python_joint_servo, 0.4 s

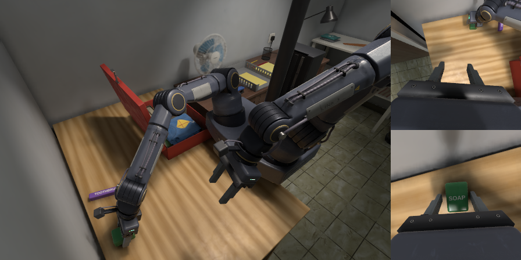R joints -14 87 9 40 -48 50 51, 692 10 31, 31 -5 -95, -16 -99 0, 68. L joints 3 5 10 116 -23 39 1, 447 201 320, 40 -13 -91, -30 -95 1, 55. Torso joints 581. Base. Camera 694 411 802, -46 -59 -66, -80 60 2
right.servo_j([-0.248, 1.519, 0.161, 0.696, -0.840, 0.876, 0.882])
right.gripper.move(0.068)
left.servo_j([0.044, 0.081, 0.176, 2.018, -0.406, 0.689, 0.020])
left.gripper.move(0.055)
torso.move(0.581)
base.move(0.000, 0.000, 0.000)

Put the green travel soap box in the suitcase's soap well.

right.servo_j([-0.248, 1.523, 0.161, 0.691, -0.840, 0.879, 0.879])
right.gripper.move(0.062)
